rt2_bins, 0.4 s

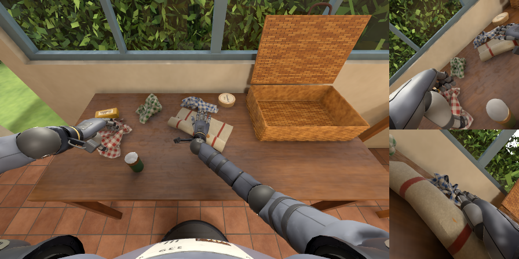R 651 -25 -3, 50 -7 -86, 86 -11 50, 29, tips 55 104 74, 27 144 97, 4 153 102, -18 145 98, -40 123 85. L 443 319 203, 17 -3 -98, -97 17 -18, 70, tips 15 -5 125, 21 -89 126, 4 -89 125, -13 -90 122, -27 -88 110. Base. Head 0 52. Camera 125 0 664, 62 0 -79, 0 -100 0

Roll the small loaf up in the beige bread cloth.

0 127 129 130 128 128 128 177 128 128 128 128 128 128 128 128 128 128 128 128 128 128 128 128 128 128 128 128 128 70 128 128 128 128 128 128 128 128 128 128 128 128 128 128 128 128 128 128 128 128
